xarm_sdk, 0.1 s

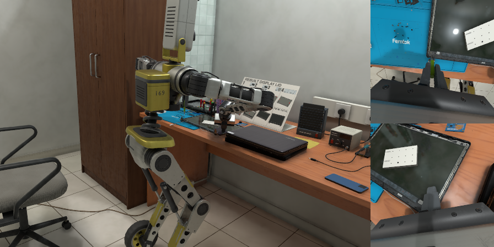R 407 46 772, 38 51 -78, 79 -61 -2, 0. L 301 318 867, -1 3 -100, 13 -99 -3, 10. Base. Camera -671 -1324 1320, 49 82 -29, 86 -50 4
right.set_servo_cartesian([406.7, 46.1, 771.8, -178.7, -39.0, 51.3])
right.set_gripper_position(0)
left.set_servo_cartesian([301.4, 318.2, 867.0, -178.4, 0.1, 7.5])
left.set_gripper_position(79)
base.move(0.0, 0.0, 0.0)

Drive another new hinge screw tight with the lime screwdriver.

right.set_servo_cartesian([406.7, 46.5, 769.6, -178.5, -38.8, 51.2])
left.set_servo_cartesian([301.5, 318.2, 865.0, -178.8, 1.1, -23.0])
left.set_gripper_position(2)
base.move(-0.1, 0.0, 0.0)
